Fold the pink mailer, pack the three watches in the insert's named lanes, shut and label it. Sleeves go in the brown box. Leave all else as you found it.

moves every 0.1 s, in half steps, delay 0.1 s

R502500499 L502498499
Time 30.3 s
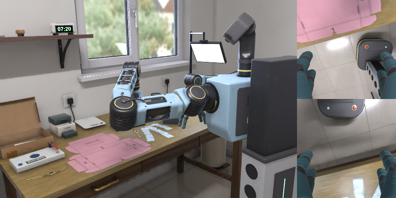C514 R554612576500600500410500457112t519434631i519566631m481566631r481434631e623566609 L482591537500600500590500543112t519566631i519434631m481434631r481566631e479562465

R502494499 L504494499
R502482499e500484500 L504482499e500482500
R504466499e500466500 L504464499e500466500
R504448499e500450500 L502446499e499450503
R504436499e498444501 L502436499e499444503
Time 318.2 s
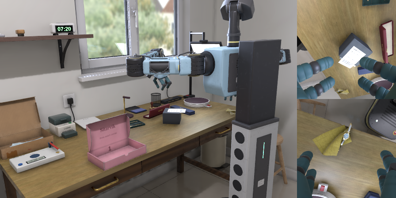C514 R639611704500600500451500413112t518434631i519566631m481566631r481434631e707542671 L521583650515597517455492589036t519526611i519474611m481474611r481526611e485536569

R462498478 B500483500
R462498478 B500483500
R460498477 B499483500
R460498477 B499482500
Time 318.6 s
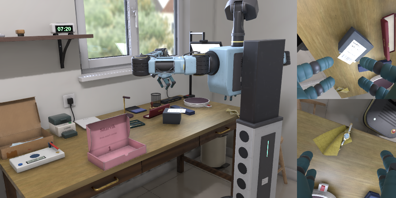C514 R639611704500600500451500413112t518434631i519566631m481566631r481434631e711546679 L528583654515597517455492589036t519526611i519474611m481474611r481526611e493536574

R460498477 B499482500
R460500477 B499483500
R460500477 B499483500
R458500475 B499482500
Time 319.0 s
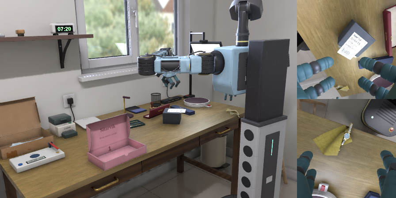C514 R639611704500600500451500413112t518434631i519566631m481566631r481434631e713549684 L534583657515597517455492589036t519526611i519474611m481474611r481526611e498536576

R460500477 B499482500
R461500476e466516521 B499483500
R461498476500498500500 B499483500
R460498477 B499483500
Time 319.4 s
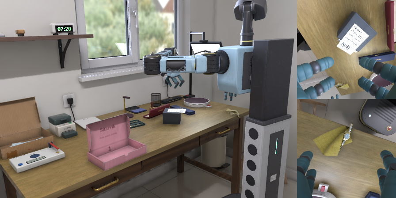C514 R640611704500600500451500413112t518434631i519566631m481566631r481434631e715553693 L542583661515597517455492589036t519526611i519474611m481474611r481526611e506536581

R460498477 B500482500
R462500478 B500483500
R462500478 B499483500
R462500478 B499483500
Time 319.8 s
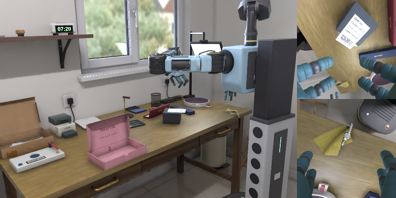C514 R640611705500600500452500413112t518434631i519566631m481566631r481434631e716555698 L548583665515597517455492589036t519526611i519474611m481474611r481526611e511536584

R461498476 B499483500
R463498479 B499484500
R463498479 B499484500
R463498479 B500485500
